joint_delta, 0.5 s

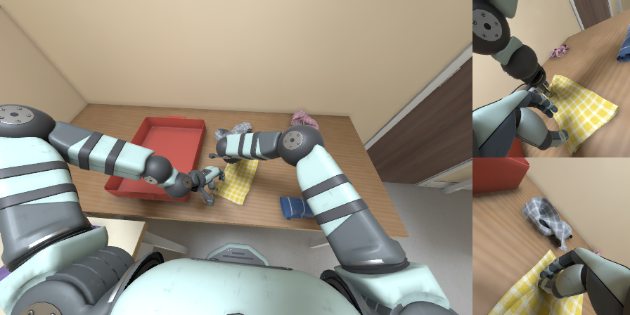R joints 99 -16 50 71 60 16 14, 551 44 14, 2 0 -100, 97 -22 2, 1, tips 13 30 105, 20 42 105, 7 44 106, -8 34 51. L joints 118 42 42 143 27 42 -30, 379 97 89, 1 -22 -98, -94 32 -8, 32, tips 12 -17 104, 20 -61 105, 5 -62 105, -8 -34 55. Torso joints 716. Base. Head 5 55. Camera 125 8 638, 57 5 -82, 9 -100 0

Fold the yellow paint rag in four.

R529506504546508529518499t501523491i497490496m497489494r500501497 L501499500501501501501499t500500500i500500500m500500500r500500500 B500500500
